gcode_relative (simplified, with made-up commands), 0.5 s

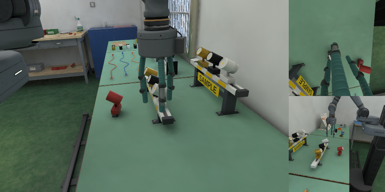R 504 117 133, 0 0 -100, -87 -50 0, 70. Camera 411 -356 382, 10 90 -44, 99 -13 -5

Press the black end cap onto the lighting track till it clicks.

G91 G1 X-32.5 Y-9.3 Z24.2
